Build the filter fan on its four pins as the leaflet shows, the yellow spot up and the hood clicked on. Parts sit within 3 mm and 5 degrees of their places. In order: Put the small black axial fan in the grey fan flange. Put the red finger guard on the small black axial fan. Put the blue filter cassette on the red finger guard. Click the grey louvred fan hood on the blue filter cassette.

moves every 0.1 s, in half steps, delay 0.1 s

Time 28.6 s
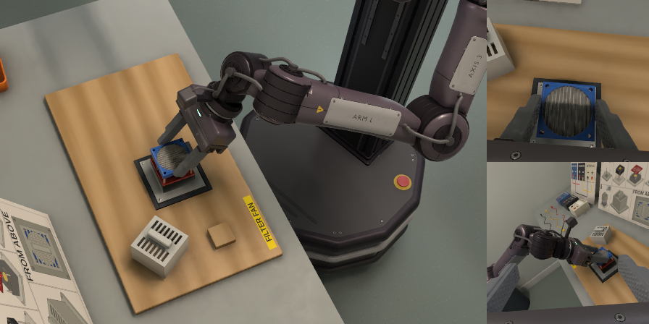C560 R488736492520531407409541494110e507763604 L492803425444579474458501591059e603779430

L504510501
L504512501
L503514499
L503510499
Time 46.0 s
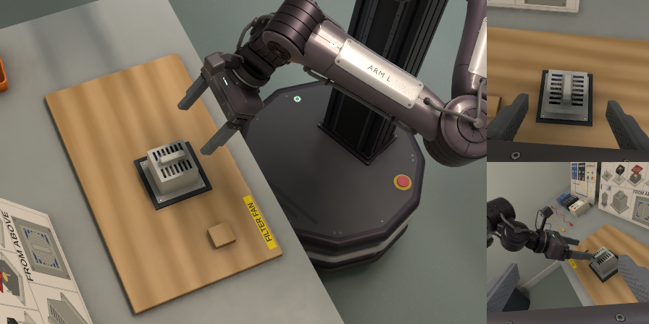C560 R488736492520531407409541494110e507762604 L502786430444579474459500591086e600744406

done
